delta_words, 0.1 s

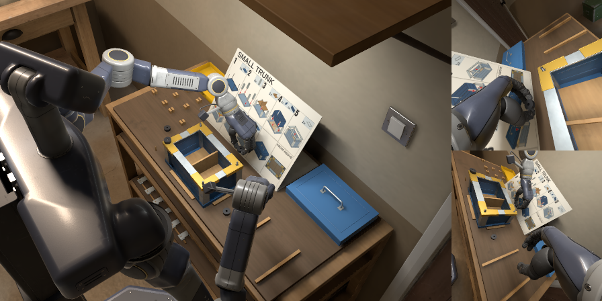R 65 1004 665, 0 100 0, 25 0 97, 34, tips 15 22 124, 23 71 126, 7 72 125, -10 40 66, -21 39 59. L 49 1119 972, -1 100 1, -79 -1 61, 18, tips 15 -29 124, 24 -63 125, 7 -61 125, -10 -43 56, -22 -41 51. Base. Camera 1222, 0 76 65, 100 0 0

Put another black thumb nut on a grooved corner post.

R right 0 open 1t500500501r500500499l499500499 L right 20 up 31 near 20 ccw 15 close 14t500491498i499505499m499505498r499500500l501501501 B500500500
